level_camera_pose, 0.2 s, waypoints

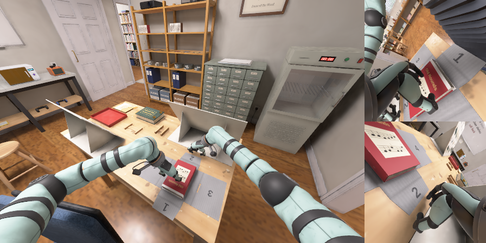R 72 566 454, 6 100 5, -93 4 36, 25, tips 14 13 90, 13 66 91, 5 37 62. L -62 523 289, -1 99 14, -94 -6 34, 31, tips 13 -9 92, 13 -68 92, 5 -37 62. Base. Camera 574, -1 59 81, 100 2 0
R518641363506600505407504536025t500500500i500500500m500500500 L485631322499599514406494534031t500500500i500500500m500500500 B500500500

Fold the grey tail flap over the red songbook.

R518643364506600505407504537025t500499501i500500501 L484633321493598517407487534026t500496499i500502500
